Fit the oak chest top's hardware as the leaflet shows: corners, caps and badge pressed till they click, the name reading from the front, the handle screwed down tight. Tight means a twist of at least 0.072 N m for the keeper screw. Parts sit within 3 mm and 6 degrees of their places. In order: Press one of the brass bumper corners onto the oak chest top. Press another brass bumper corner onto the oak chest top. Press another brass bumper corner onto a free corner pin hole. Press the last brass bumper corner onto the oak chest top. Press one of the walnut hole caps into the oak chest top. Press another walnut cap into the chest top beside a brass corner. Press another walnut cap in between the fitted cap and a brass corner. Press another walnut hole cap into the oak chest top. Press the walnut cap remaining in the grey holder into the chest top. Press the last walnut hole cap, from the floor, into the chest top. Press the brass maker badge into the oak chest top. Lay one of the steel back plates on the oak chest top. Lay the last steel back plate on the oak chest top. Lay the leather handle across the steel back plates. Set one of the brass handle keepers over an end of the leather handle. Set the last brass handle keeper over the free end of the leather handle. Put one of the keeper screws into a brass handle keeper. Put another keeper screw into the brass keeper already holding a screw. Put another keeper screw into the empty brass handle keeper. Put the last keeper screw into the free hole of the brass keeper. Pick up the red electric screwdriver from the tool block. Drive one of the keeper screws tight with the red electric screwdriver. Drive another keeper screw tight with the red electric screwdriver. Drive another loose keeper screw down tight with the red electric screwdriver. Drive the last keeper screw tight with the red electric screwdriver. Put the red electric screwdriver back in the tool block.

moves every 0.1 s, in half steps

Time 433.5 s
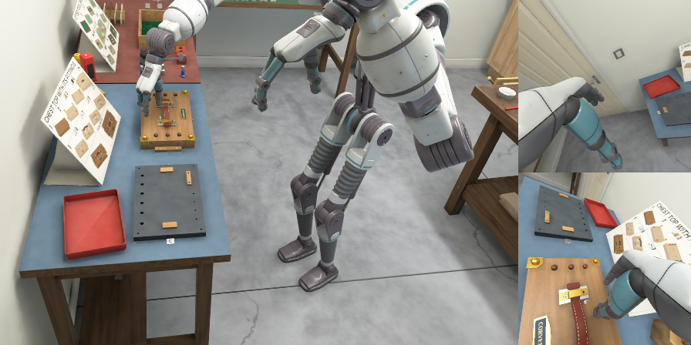C540 R418752636505599510452511413035t521521656i522598658m508554593e482663746 L525625463500600500586500550119t521514652i530370654m506370654e624655472

hold
Rt500487497i500511497
hold
hold
hold
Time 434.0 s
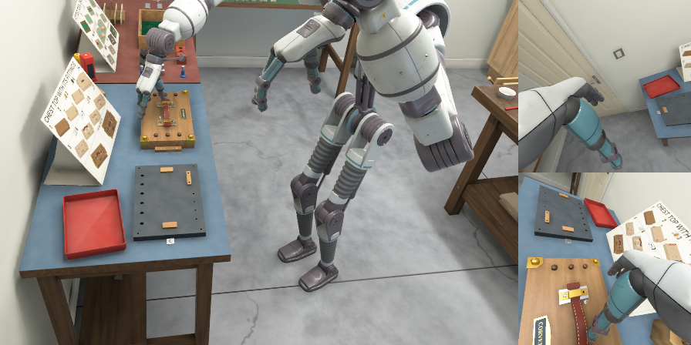C540 R418752636505599510452511413085t521486652i521629653m508554593e482663746 L525625463500600500586500550119t521514652i530370654m506370654e624655472

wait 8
Rt500503501i500497501
Rt500506501i500494502
Rt500509501i500491502
Rt500511501i500489501
Rt500511500i500489500
